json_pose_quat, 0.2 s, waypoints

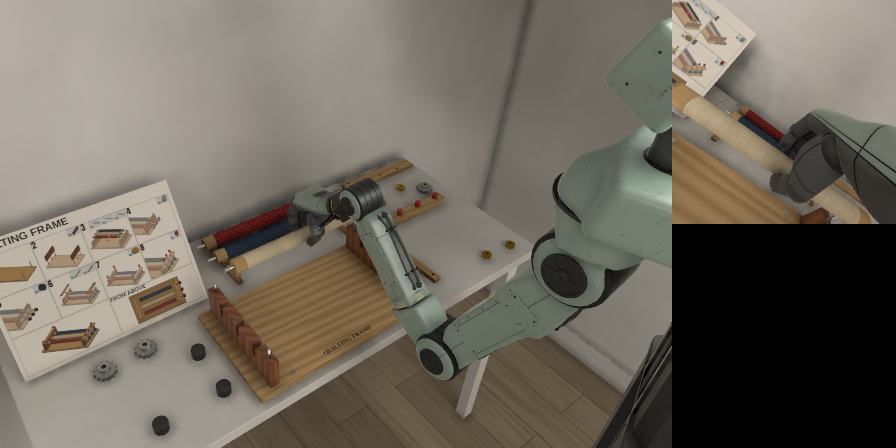R 673 -148 975, 20 -8 -98, 92 -32 21, 28, tips 20 33 148, 30 80 150, 8 80 150, -14 51 68. Base. Camera 55 718 1871, 41 -66 -63, -83 -55 4
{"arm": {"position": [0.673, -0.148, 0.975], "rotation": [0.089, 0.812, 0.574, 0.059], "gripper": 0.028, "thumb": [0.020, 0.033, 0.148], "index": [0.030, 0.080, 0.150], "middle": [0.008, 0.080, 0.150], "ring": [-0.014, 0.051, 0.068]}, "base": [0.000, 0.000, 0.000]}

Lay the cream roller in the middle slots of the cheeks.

{"arm": {"position": [0.630, -0.115, 0.975], "rotation": [0.062, 0.814, 0.576, 0.039], "gripper": 0.013, "thumb": [0.021, 0.050, 0.143], "index": [0.029, 0.072, 0.148], "middle": [0.008, 0.072, 0.147], "ring": [-0.014, 0.052, 0.067]}}
